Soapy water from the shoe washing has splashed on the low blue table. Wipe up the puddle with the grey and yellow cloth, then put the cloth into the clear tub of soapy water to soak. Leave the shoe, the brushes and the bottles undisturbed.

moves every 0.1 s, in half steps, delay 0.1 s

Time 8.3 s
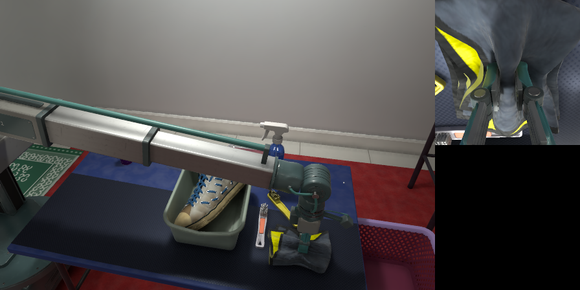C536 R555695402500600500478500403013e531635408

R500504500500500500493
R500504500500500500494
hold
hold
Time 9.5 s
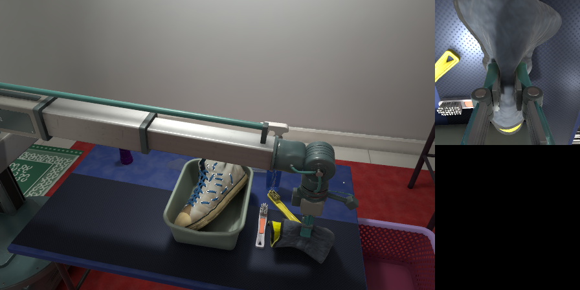C536 R554676402500600499478500403013e530620408

R494356502
R492354503
R488356508
R480358515
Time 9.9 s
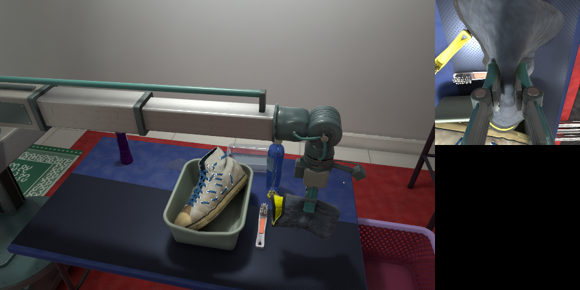C536 R553653402500600499478500403013e529600408

R468364530
R453374542
R438390558
R423406571
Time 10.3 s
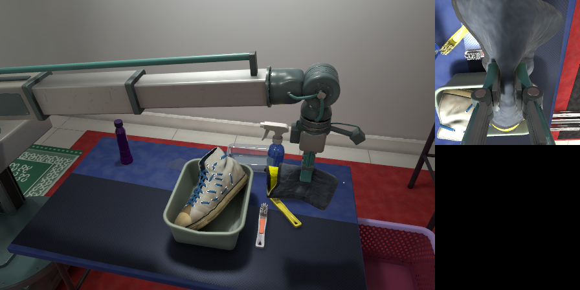C536 R547629408501600499478499403013e522576414

R413426583
R405446592503500501500
R400464596
R399480599
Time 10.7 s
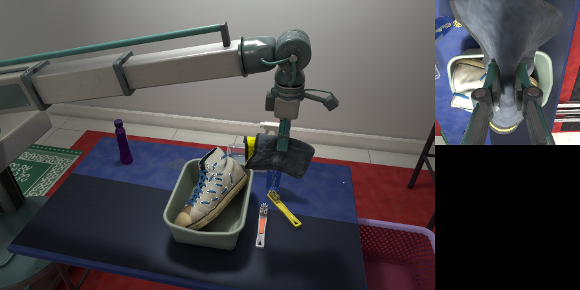C536 R534620420500600500478500402013e512568423

R398490601
R396496602
R396500602
R396500602
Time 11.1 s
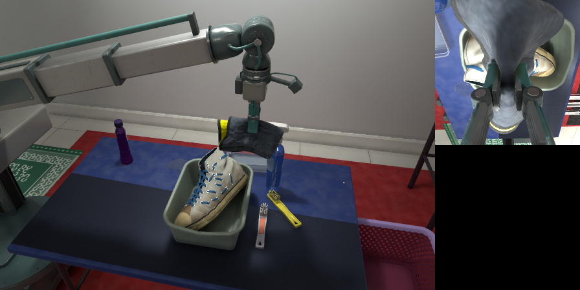C536 R518618436500600500478500402013e496566437

R396500602
R396498602
R396498602
R396500602
